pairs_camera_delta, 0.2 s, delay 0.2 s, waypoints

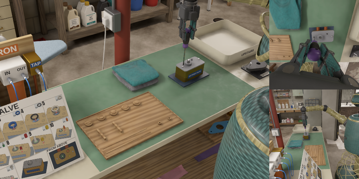R 248 -262 1650, -1 82 58, 95 -16 25, 31. Base. Camera 1043, 3 -80 -60

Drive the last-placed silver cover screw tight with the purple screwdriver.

position x=+0 y=-2 z=-4 rotation rx=+0.7 ry=-39.2 rz=-29.4 grip=-9 | base forward=+0 left=+0 turn_left=+0.0
